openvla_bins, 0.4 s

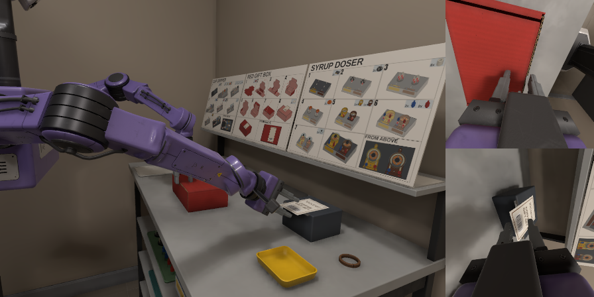R 179 154 724, 77 44 47, 46 -88 6, 34. L -141 110 966, -1 99 17, -92 6 -39, 40. Base. Camera 1225, 2 -98 -18

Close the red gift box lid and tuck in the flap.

128 128 128 128 128 126 0 128 118 126 128 128 128 109 128 128 128
